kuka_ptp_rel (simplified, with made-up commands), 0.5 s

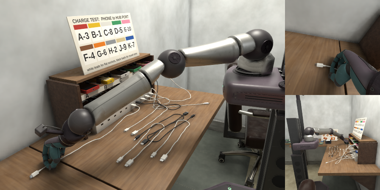R joints -41 95 37 19 95 -47 -70, 664 538 -1, 17 37 -91, 92 -40 1, 0, tips 18 38 107, 20 50 108, 7 45 63, -10 43 55, -22 42 50. Torso joints 743. Base. Camera 111 922 479, 40 -84 -37, -91 -41 -5

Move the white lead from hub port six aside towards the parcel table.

PTP_REL {A1 5.36, A2 -11.21, A3 -2.57, A4 19.34, A5 -3.23, A6 -0.26, A7 9.71}
GRIP(10.7)
SET_thumb({thumb_x -2.1, thumb_y -21.0, thumb_z 7.3})
SET_index({index_x -4.2, index_y 24.9, index_z 7.5})
SET_middle({middle_x 0.0, middle_y -2.0, middle_z 10.6})
SET_ring({ring_x 0.3, ring_y -2.5, ring_z 7.1})
SET_little({little_x 1.5, little_y -1.9, little_z 8.3})
